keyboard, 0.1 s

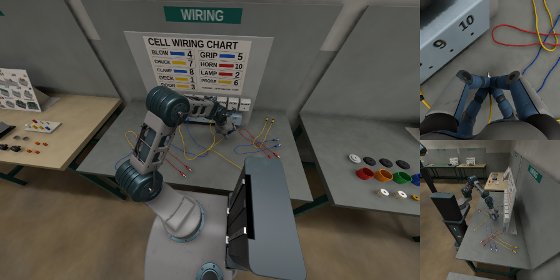R 111 666 586, 31 91 29, 1 30 -95, 4, tips 0 -10 154, 8 0 153, 0 13 156, -16 0 156. Base. Head -83 52. Camera 737, 0 78 62, 100 0 0

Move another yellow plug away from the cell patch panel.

> r2 s21 e3 x4
